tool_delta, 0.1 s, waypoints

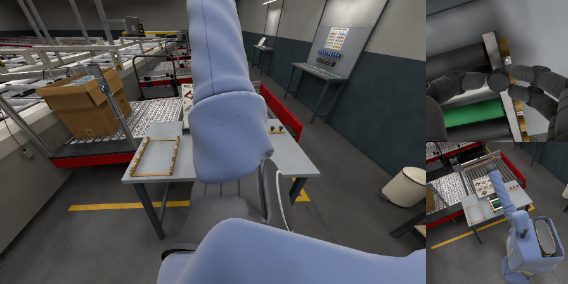R 140 556 852, 1 100 0, 96 -1 -28, 32, tips 0 -28 159, 15 27 160, -15 26 160. Base. Head -74 37. Camera 654, 0 60 80, 100 0 0

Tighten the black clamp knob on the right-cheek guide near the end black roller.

R501500500500500425499t500500500i500499500m500500500 B500500500 E504501
